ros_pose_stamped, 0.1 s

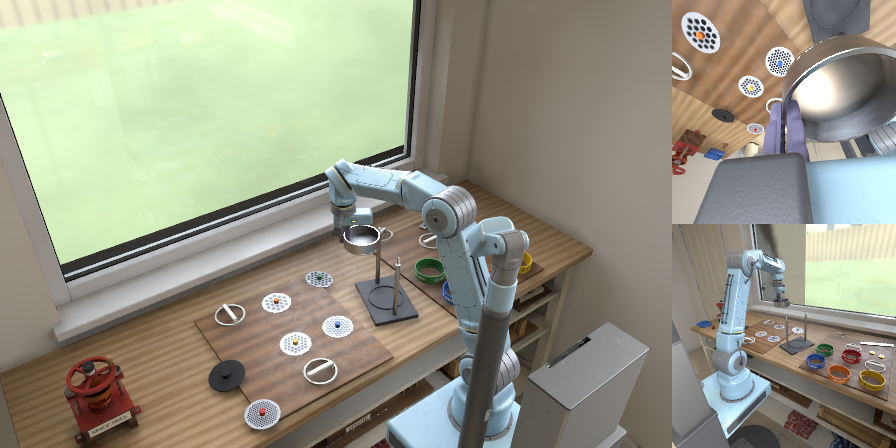R 545 87 297, -1 -1 -100, -53 -85 1, 3. Base. Camera -529 858 1241, 68 -47 -56, -57 -82 -1
pose: {position: {x: 0.5448, y: 0.0871, z: 0.2972}, orientation: {x: 0.961, y: -0.276, z: -0.002, w: 0.004}}
gripper: {position: 0.0032}
base: {forward: 0.0000, left: 0.0000, turn_left: 0.000}

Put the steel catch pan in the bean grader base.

pose: {position: {x: 0.5445, y: 0.0861, z: 0.2977}, orientation: {x: 0.961, y: -0.276, z: -0.002, w: 0.004}}
gripper: {position: 0.0004}
base: {forward: 0.0014, left: -0.0479, turn_left: -0.002}
